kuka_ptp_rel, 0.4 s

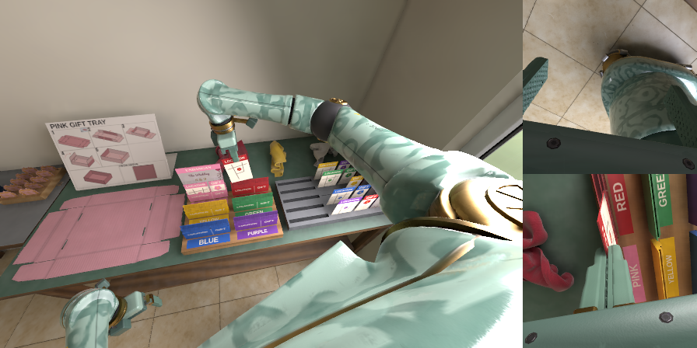R joints 81 28 -77 78 120 -128 25, 533 -200 1029, -5 -14 -99, -93 37 0, 0. L joints 1 5 -1 95 41 -111 38, 346 264 736, 0 0 -100, 0 -100 0, 110. Torso joints 398. Base. Head -32 48. Camera 113 -42 1434, 57 -35 -74, -53 -85 0

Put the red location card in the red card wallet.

R: PTP_REL {A1 -3.00, A2 -0.73, A3 0.73, A4 -1.82, A5 -4.56, A6 2.85, A7 -3.06}
